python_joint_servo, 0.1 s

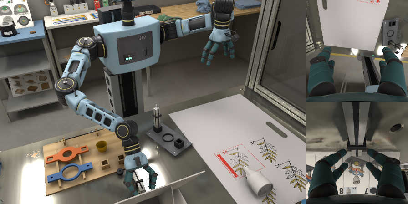R joints 73 41 -87 72 -132 50 144, 696 -276 37, 64 -8 -77, 12 99 0, 47, tips 19 -31 131, 19 31 131, -19 31 131, -19 -30 131. L joints 110 42 -79 86 -76 115 -42, 482 215 337, 0 0 -100, 0 -100 0, 112, tips 19 66 131, 19 -66 131, -19 -66 131, -19 66 131. Torso joints 652. Base. Camera 1202 -488 794, -73 38 -57, 49 87 -4
right.servo_j([1.272, 0.709, -1.520, 1.257, -2.305, 0.866, 2.507])
right.gripper.move(0.047)
right.move_thumb(0.019, -0.031, 0.131)
right.move_index(0.019, 0.031, 0.131)
right.move_middle(-0.019, 0.031, 0.131)
right.move_ring(-0.019, -0.030, 0.131)
left.servo_j([1.928, 0.735, -1.379, 1.493, -1.318, 2.012, -0.730])
left.gripper.move(0.112)
left.move_thumb(0.019, 0.066, 0.131)
left.move_index(0.019, -0.066, 0.131)
left.move_middle(-0.019, -0.066, 0.131)
left.move_ring(-0.019, 0.066, 0.131)
torso.move(0.652)
base.move(0.000, 0.000, 0.000)

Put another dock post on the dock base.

right.servo_j([1.257, 0.705, -1.522, 1.246, -2.321, 0.846, 2.519])
right.gripper.move(0.046)
right.move_thumb(0.019, -0.032, 0.131)
right.move_middle(-0.019, 0.030, 0.131)
